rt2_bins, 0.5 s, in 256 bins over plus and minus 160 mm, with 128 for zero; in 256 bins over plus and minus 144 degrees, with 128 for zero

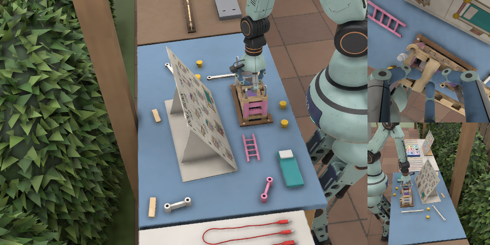R 279 -113 123, 5 9 -99, 1 -100 -9, 17, tips 0 -23 132, 10 9 130, -10 9 130. Base. Camera 518 1050 1164, 2 -70 -71, -99 8 -10

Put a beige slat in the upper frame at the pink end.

0 124 130 124 129 128 128 250 128 128 128 128 128 128 128 128 128 128 128 128
